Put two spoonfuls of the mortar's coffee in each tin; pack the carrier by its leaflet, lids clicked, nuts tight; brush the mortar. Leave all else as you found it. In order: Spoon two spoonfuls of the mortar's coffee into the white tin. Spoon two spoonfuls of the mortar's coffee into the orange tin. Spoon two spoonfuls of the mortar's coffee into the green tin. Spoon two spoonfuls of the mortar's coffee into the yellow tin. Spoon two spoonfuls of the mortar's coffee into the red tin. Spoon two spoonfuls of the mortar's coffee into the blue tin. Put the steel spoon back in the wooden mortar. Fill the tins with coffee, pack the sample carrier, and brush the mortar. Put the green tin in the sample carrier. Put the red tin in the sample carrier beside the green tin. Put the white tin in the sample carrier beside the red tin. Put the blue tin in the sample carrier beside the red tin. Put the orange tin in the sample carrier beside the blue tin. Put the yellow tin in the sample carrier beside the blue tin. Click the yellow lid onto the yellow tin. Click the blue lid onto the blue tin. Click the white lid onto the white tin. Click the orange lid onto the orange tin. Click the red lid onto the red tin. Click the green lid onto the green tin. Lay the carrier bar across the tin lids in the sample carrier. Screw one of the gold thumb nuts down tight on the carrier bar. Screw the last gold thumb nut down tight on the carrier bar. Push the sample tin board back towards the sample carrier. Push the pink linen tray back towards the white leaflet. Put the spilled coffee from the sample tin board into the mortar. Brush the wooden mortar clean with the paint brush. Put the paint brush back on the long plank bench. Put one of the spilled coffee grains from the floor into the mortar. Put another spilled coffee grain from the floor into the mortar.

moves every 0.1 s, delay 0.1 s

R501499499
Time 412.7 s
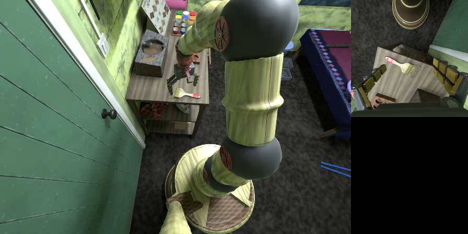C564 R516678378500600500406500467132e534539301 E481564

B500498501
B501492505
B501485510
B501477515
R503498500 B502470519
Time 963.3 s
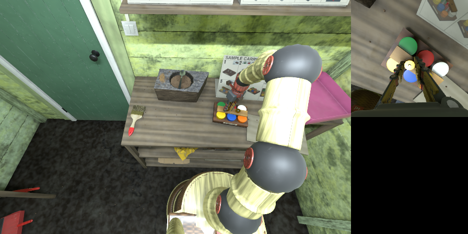C560 R591712382500600501589500545029e572564312 E502560

R487500467
R487500467
R487500466
R486500466498500501500
R485500468
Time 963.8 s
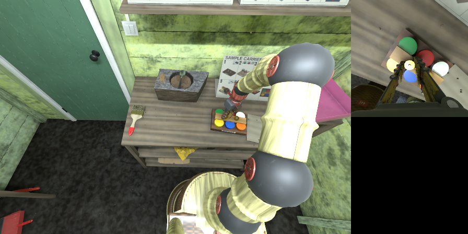C560 R586712368500600502589500546029e569558305 E502560

R483500471
R479501475497501500500
R476501479
R473501484498500501500
R470501488498499501500
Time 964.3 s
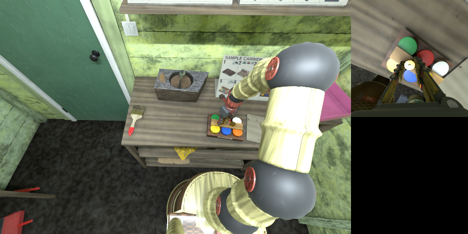C560 R576712359500600501589499546029e563555301 E502560

R467501492
R465501495
R465501497499499502500
R465501497499498502500
R465501497
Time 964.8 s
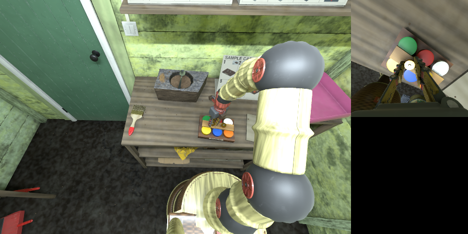C560 R561712358501600500588500548029e555554302 E502560

R465501497
R466501497499498502500
R466501497
R465502497
R465502497499498502500
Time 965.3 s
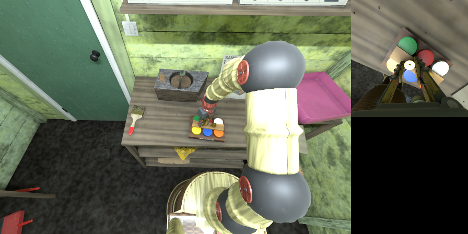C560 R545712358501600500587500549029e547554302 E502560

R466502497
R468502498
R474502498499499502500
R482502497
R489502497
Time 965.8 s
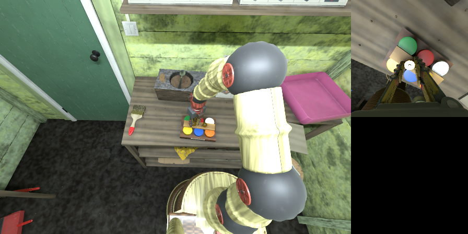C560 R533712359501600499586500550029e541555302 E502560

hold
hold
hold
hold
R495507497500499502511
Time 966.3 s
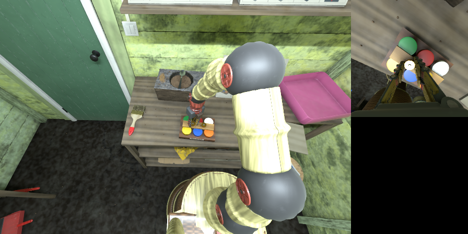C560 R532712358501600499586500550029e541555302 E502560

hold
hold
hold
hold
R496506497499500501500
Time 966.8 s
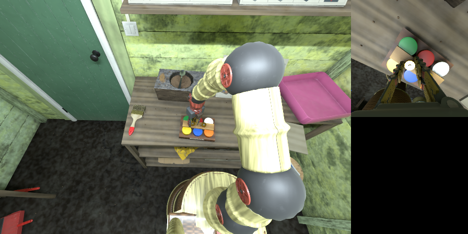C560 R532712359500600500586500551037e541555303 E502560

hold
hold
hold
R501506497
R502506496500491502500
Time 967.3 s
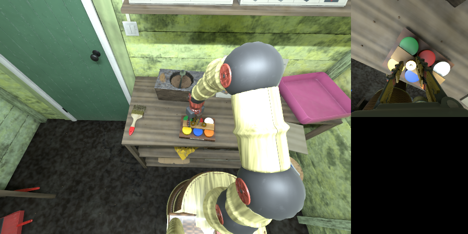C560 R532712359500600500586500550040e541555303 E502560

R502506495500472502500
R501506495499456501500
R500506497499449501500
R499506498499448501500
R499506497499448501500
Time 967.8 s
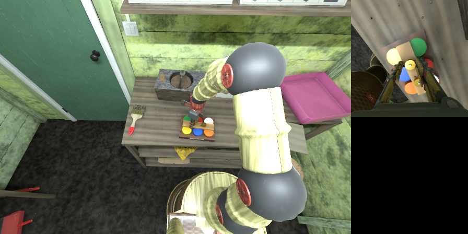C560 R533712359500600500529500596040e542555303 E502560

R499506496500455501500
R498505495499475501500
R500506495499492500497
R500506496499498500496
R500506495499499500509
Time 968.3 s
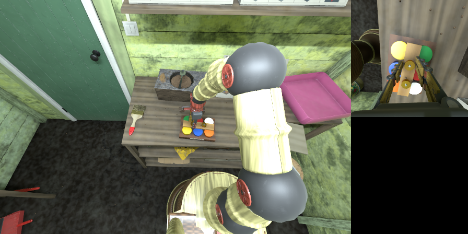C560 R533712359499600500489500599040e542555302 E502560

hold
hold
R500506496
hold
hold
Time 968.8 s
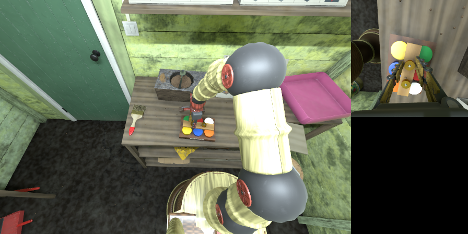C560 R533712359500600500489500599039e542555302 E502560

R500506495499500500490
R500506495499500500490
R500506495499500501490
hold
hold
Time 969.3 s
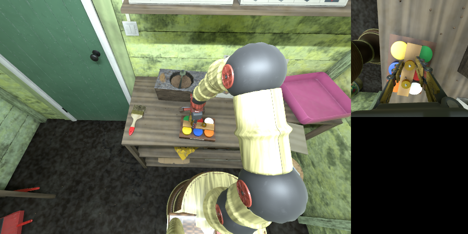C560 R533712358499600501489499599038e542555302 E502560

R500506496498500500490
R500506496499500500487
hold
hold
hold
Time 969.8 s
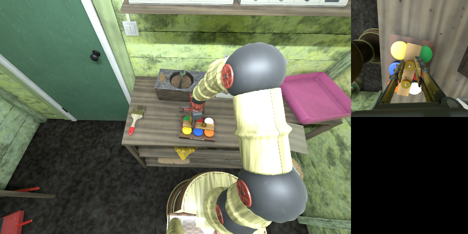C560 R533712358500600500489500599031e542555302 E502560

hold
hold
hold
R501506495499500501500
R501506495499509501500
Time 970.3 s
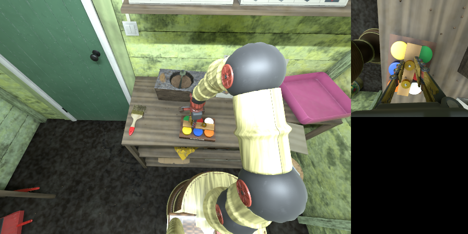C560 R533712358500600500489500599030e542555302 E502560

R501506495499530501500
R500506495498548500500
R500506495498556500500
R501506494498550501500
R501506494499528501500
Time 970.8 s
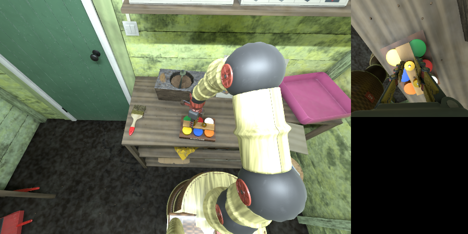C560 R533712359500600500560500580030e542555302 E502560

hold
hold
hold
R500506494499516501500
R500506494499529501500
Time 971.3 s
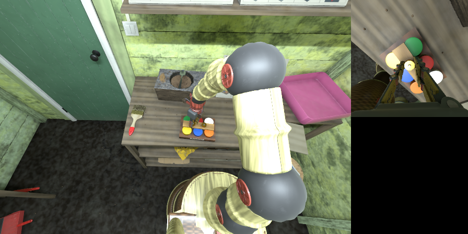C560 R533712359500600500571500571030e542555302 E502560

R500506494499523501500
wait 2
R499506495499502501540
R499506495499501501540
R499506495499501501540
R499506495499501501540
R499506495499501501540
R499506495499501501540
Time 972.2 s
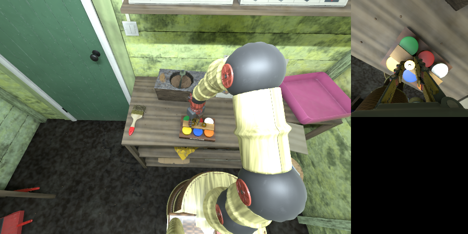C560 R533712359500600500583500556029e542555302 E502560

R499506495499501501540
R500506495499501501540
R500506496499501501536
hold
hold
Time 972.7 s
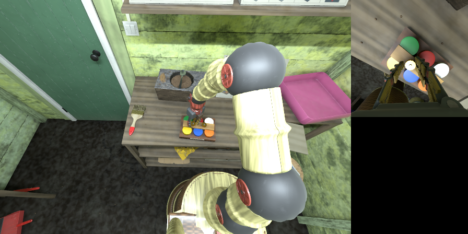C560 R533713358500600500583500555055e542555302 E502560

hold
R501499497
R501492496
R503484496
R514480496
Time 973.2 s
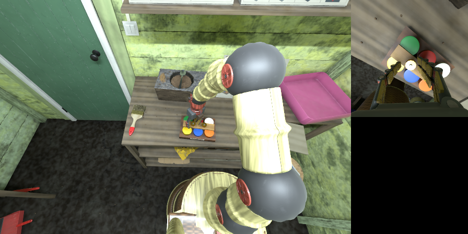C560 R533711357500600499583501555070e543553300 E502560

R529481494
R546488491
R559495489
R564499487
R564499488
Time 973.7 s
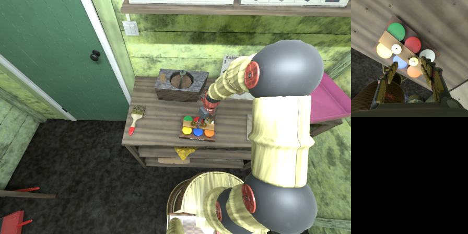C560 R555705353498600499583502555071e556549294 E502560

R564499487
R565498488
R565499487
R564500487500502498500
R564502485500504498500
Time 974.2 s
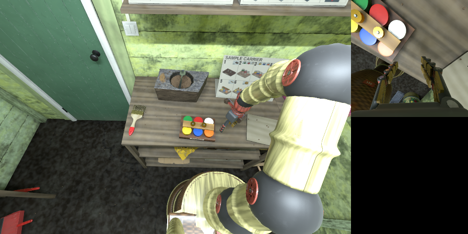C560 R589705347498600499584502555071e572550291 E502560

R564503484500505498500
R563503484500506498500
R563504484500507498500
R563504484500507498500
R562504483500507499500
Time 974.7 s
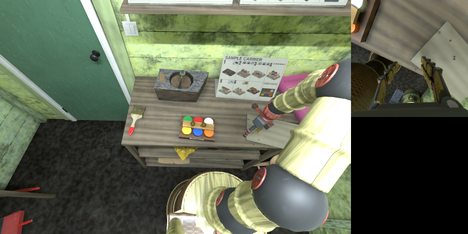C560 R624708338498600500589501545071e589554289 E502560

R562504483500507499500
R562504483500507498500
R562504484499508498500
R562504484500508498500
R562504484500507498500
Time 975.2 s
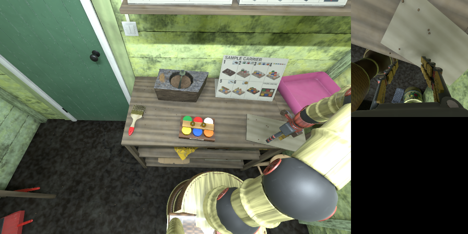C560 R657710329498600500595502532071e607562286 E502560

R563503483500507498500
R562503483500507498500
R562503484500507498500
R559504485500507498500
R554503486500507498500
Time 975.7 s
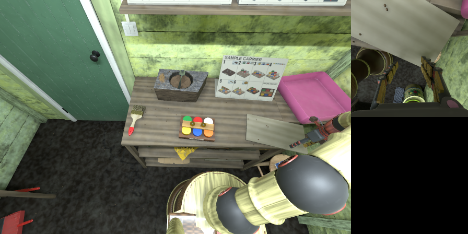C560 R688713321499600501598501521071e621571283 E502560

R540502490500505499500
R524500494500503499500
R510499497
R502498499
hold
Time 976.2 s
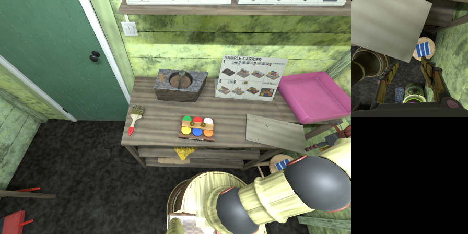C560 R706714316499600501599500513071e631580281 E502560

hold
hold
hold
R498498499
R497498499
hold
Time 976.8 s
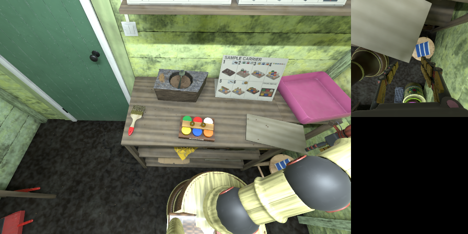C560 R706715316500600501599500513071e631579281 E502560

hold
hold
R495505496
R492511493
R491516491500501500500
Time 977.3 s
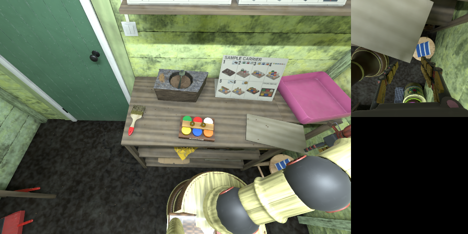C560 R704718315500600501599500513071e631580281 E502560

R493517492
R494518495
R496516499
R496509502
R494503505
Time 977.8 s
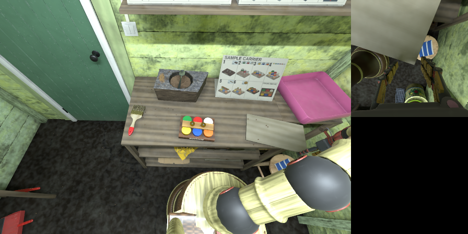C560 R702727313500600501599500512071e633584281 E502560

R492498508
R490498508
R491498508500499500500
R492498508500498500500
hold
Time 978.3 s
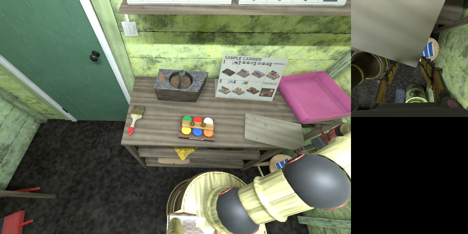C560 R698727318500600500599500513071e631583284 E502560

hold
hold
hold
hold
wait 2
R496498502
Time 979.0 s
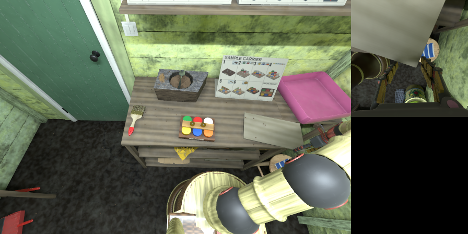C560 R698727318500600501599500514071e631583284 E502560

R493498507500499500500
R489498513500498500500
R486498517500497500500
R484498518500497500500
R484498518500497500500
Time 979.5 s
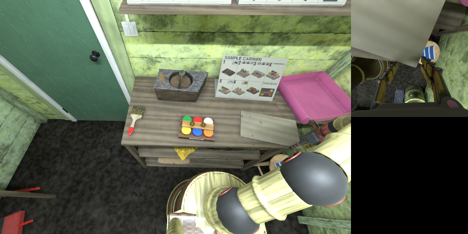C560 R693727325500600500599500517071e628582288 E502560

R485498518500496500500
R485498518500496500500
R484498518501497500500
R484498518501497500500
R485498518500497501500
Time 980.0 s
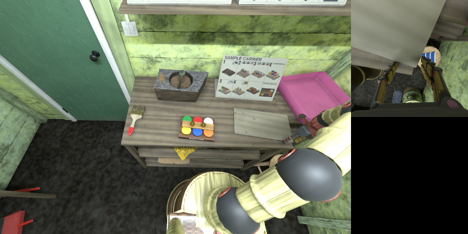C560 R685727336501600500597499523071e623582294 E502560

R485498518500497501500
R485498519501497500500
R485498518501497500500
R487497515500497500500
R491494510500498500500
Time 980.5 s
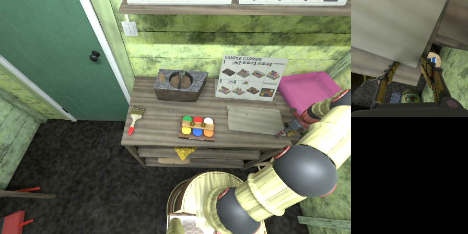C560 R678727346500600500596500529071e620582299 E502560

R496480505
R500465500
R501457498
R500456498
R502459501
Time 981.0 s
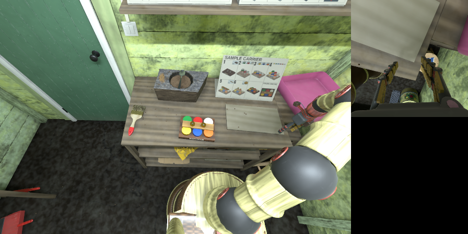C560 R677710347501600501596499529071e614572296 E502560

R507465505500500500500
R517477512500501499500
R527487519501503497500
R532495523501503497500
R534496524501503497500
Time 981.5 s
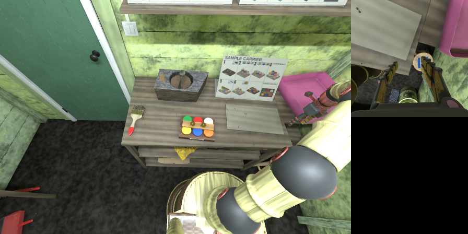C560 R689699355504600501596496526071e617574298 E502560

R535497523501503496500
R535497523501503495500
R534496524501504495500
R533496524502503496500
R530497521502502496500
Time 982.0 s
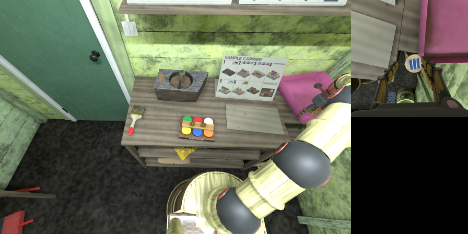C560 R706699367509600501597490520071e624585303 E502560

R525498517501503496500
R516498511501502497500
R509497506501501498500
R504497502
hold
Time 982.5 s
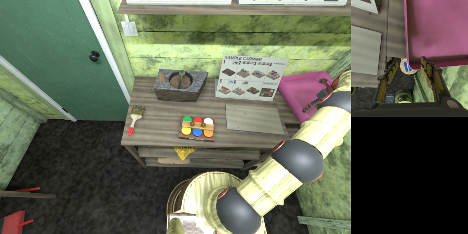C560 R717698374513599502598486517071e629598308 E502560

hold
hold
R499502501500500500460
R499506504500500500460
R498513507500499499460
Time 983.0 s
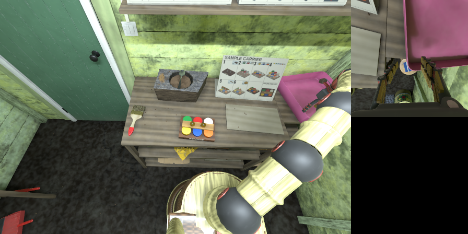C560 R717700375513599502598486517071e629599309 E502560

R498517509
R498517506
R499515502501500500460
R499513499501500500463
R497512498
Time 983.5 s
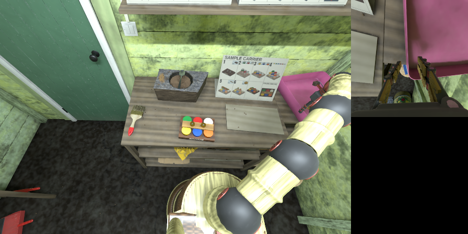C560 R717710378514599502597486518042e630607311 E502560

R494508498
R491502498
R487498500500501500500
R484497504500503501500
R483498507500504501500
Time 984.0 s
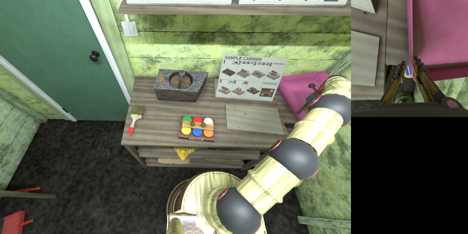C560 R712713379513599502598486516022e628605312 E502560

R482499508500505502500
R481499509500505502500
R481498509500505502500
R482498509500505502500
R482498509500505502500
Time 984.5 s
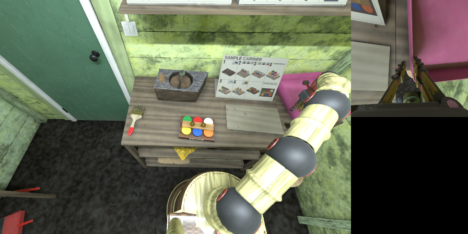C560 R703713384510599501599490506022e625604315 E502560

R481498510500505502500
R483497509500504502500
R490497506500503501500
R498495504500502501500
R501486501
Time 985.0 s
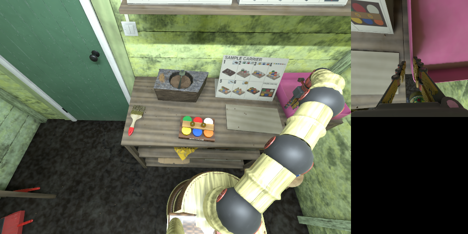C560 R697712389508600500600492500022e623605318 E502560

R502475499
R500467498
R499468498
R498475499
R499485499
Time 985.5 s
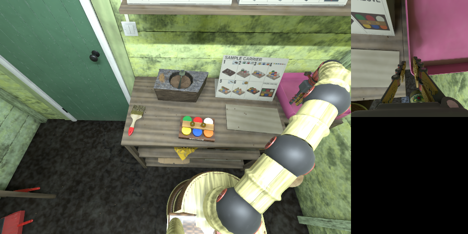C560 R698699389508600500600492499022e622598316 E502560

R499493499
hold
hold
hold
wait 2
R492500498
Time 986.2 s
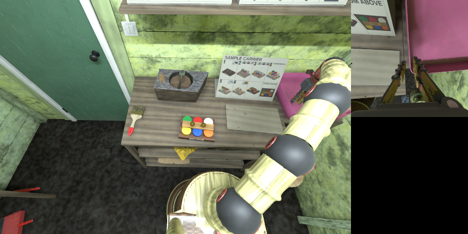C560 R698697389507600500600493499022e621598316 E502560

R484503497500499500500
R470507495500497501500
R458511494500495501500
R449514493500494501500
R445515492500494502500
